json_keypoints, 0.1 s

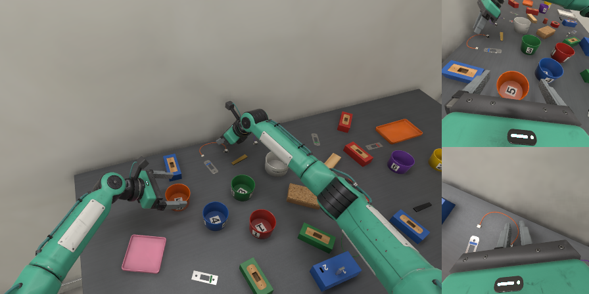R 905 -254 29, 53 30 -79, 50 -87 1, 19. L 719 0 78, 0 -86 -50, -100 0 0, 110. Camera 165 141 853, 61 -33 -72, -44 -90 4
{"right": {"points": [840.7, -289.4, 124.1, 894.9, -236.7, 28.8, 914.4, -270.5, 29.2]}, "left": {"points": [718.7, 103.6, 138.5, 653.6, -0.1, 78.0, 783.6, 0.0, 77.8]}}

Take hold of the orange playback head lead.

{"right": {"points": [845.6, -290.7, 120.6, 898.7, -237.1, 25.3, 918.8, -270.6, 25.6]}, "left": {"points": [718.0, 100.8, 135.3, 652.9, -2.8, 74.9, 782.9, -2.8, 74.6]}}
